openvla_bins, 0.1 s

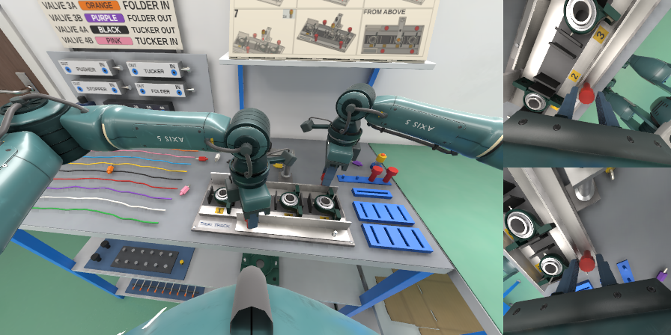R 210 25 495, 0 75 66, 32 -62 71, 33. L -3 107 400, 0 75 66, 25 64 -73, 34. Base. Head 0 41. Camera 411, 0 -75 -66

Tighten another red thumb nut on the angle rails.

128 127 128 128 103 106 77 128 128 128 128 102 106 79 128 128 128 128 128
